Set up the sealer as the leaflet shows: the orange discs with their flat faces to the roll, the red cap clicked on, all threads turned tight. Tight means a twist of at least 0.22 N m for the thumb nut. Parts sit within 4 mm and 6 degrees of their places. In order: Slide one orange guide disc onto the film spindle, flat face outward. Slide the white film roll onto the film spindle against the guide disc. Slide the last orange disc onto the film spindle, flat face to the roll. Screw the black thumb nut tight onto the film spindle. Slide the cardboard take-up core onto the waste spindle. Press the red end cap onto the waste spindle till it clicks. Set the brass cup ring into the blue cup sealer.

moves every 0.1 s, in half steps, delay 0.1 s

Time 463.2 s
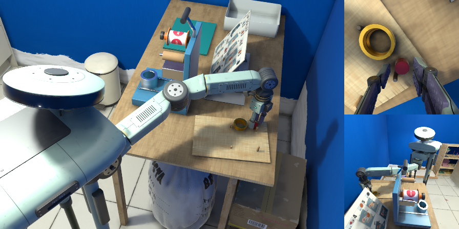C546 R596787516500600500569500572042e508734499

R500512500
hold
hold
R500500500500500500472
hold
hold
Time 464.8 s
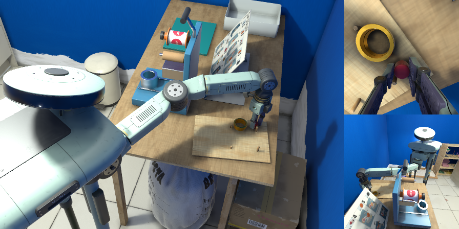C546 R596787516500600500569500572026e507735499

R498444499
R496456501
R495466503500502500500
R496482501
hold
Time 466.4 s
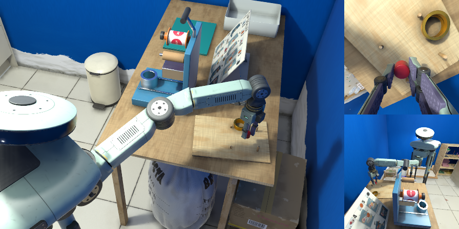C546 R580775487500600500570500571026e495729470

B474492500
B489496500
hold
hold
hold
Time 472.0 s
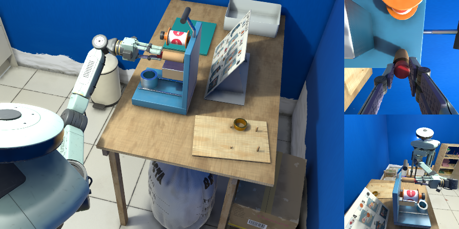C546 R489727554597500476500400500026e406765490

hold
R504502499
R509504497
R512506495
R516512497
R518516495
R520520496
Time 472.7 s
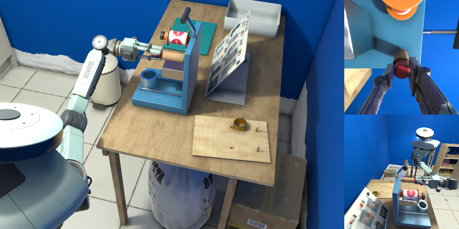C546 R489727554597498477498400500026e406766490

R521522494
R523526495
hold
hold
R525526493
R528526492
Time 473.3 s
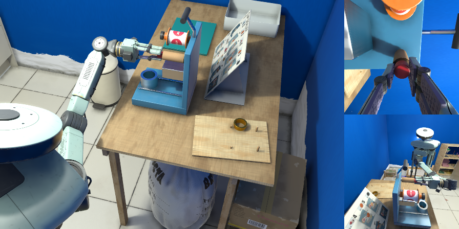C546 R489727554597497477497400500026e406768490

R530526493
R532526493
hold
hold
R523520495
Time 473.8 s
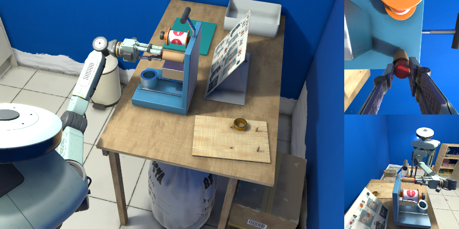C546 R489727554597496477496400500026e406768490

R514514496
R504506499
R498502499
R496500501
R496502501
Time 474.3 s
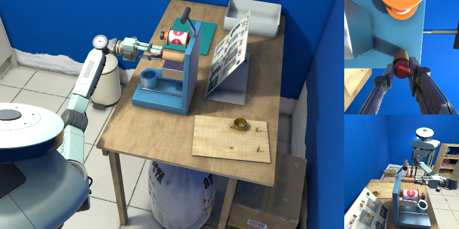C546 R489727554597499476499400500026e407766490

R494502500
hold
hold
R498500499500500500500 B500500500
hold
hold
hold
R500500500
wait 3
R500500500500500500513
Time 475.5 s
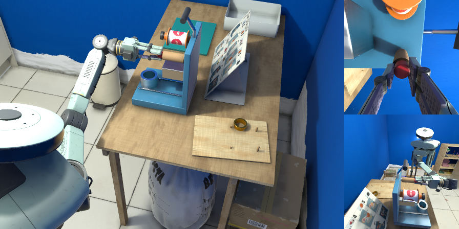C546 R489727554597500476500400500026e406765490

hold
hold
hold
hold
hold
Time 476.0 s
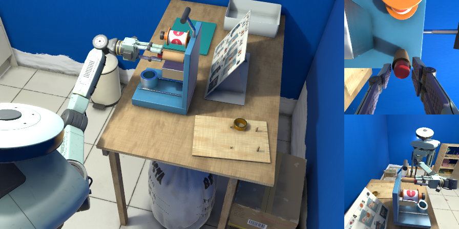C546 R489727554597500476500400500039e406765490

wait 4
R498500499
hold
hold
R496500501500500500535
R475502507
R456502507
R466504489501500503500
R492506466501500504500
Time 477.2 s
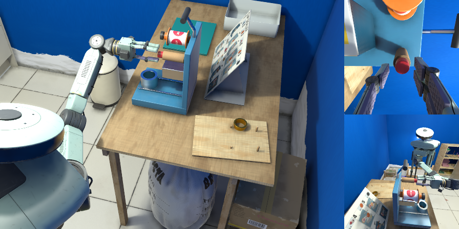C546 R484727555597499476499400500050e404765490

R518514437504502514500
R535520412509502524500
R551528395515502538500
R563536390519502550500
R572542395524504554500
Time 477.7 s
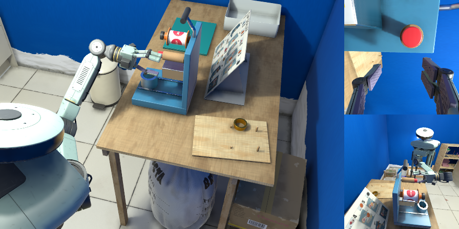C546 R489731536595518476517402494074e394771486

R578546403524504554500
R585552412522506555500
R592554418521508557500
R596556430522508555500
R603560435522508555500
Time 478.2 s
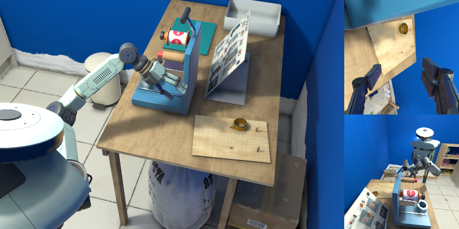C546 R511744511572567482562426473074e398752488

R603562447520508555500e644418505
R603562456520508555500e662436492
R608562459518510556500e686444472
R609560464516510554500e693462451
R605556469515508545500
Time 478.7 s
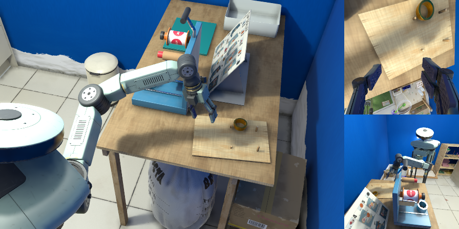C546 R539761497527596492586473457074e438731488

R595552472512506533500
R572540479507504517500
R549528486503502505500
R527516494
hold
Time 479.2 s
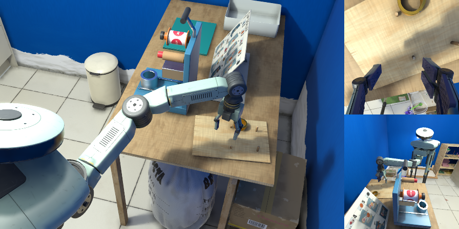C546 R561773490500600500587500451074e475731473

R500500500500500500500
hold
hold
B501500500
B509502500
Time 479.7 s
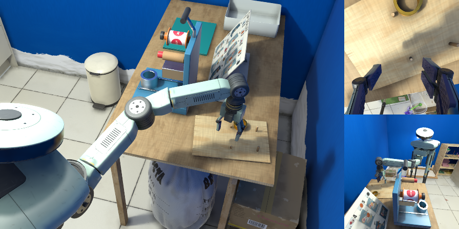C546 R562774490500600500587500451074e476731472

B523505500
B538508500
R503506505 B549511501
R501504503500500500500 B552512501
B548511500
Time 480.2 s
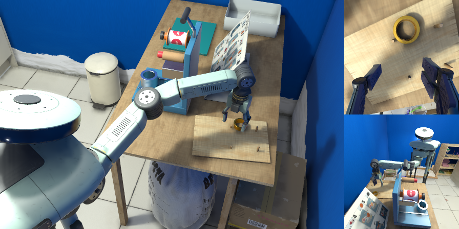C546 R571774506500600500587500452074e483731484

B537508500
B523505500
hold
hold
hold
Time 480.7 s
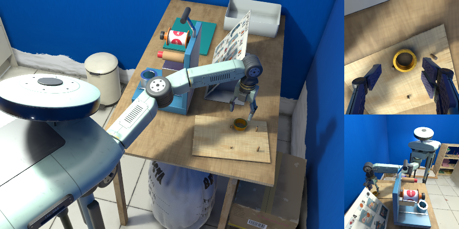C546 R579774518500600500587500452074e492731500

hold
R501502503
hold
hold
hold
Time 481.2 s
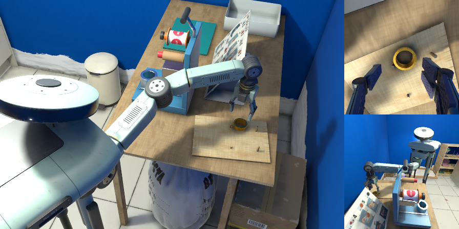C546 R578774517500600500587500452074e492731499

R507526498
R513548494
R511554493
R503540497
R500522500
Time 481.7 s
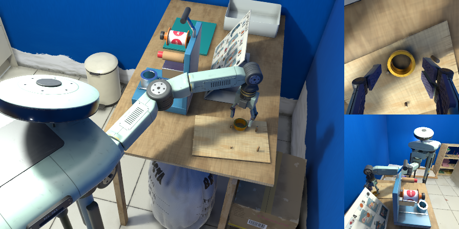C546 R581781517500600500587500451074e493735500

hold
hold
hold
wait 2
R498514499
R498526499500500500480
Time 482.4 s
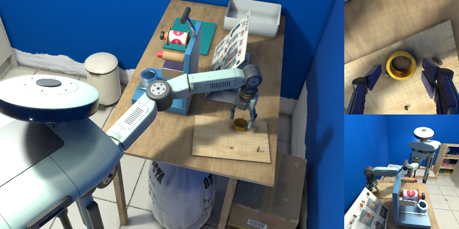C546 R580784517500600500587500452074e492736500

R497520501
R499506502
R500500500
hold
hold
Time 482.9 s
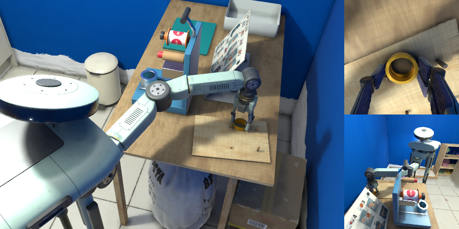C546 R580788517500600500587500452058e492738501

hold
hold
R496474499
R489448494
R467438485500496500500
R443442475500490500500
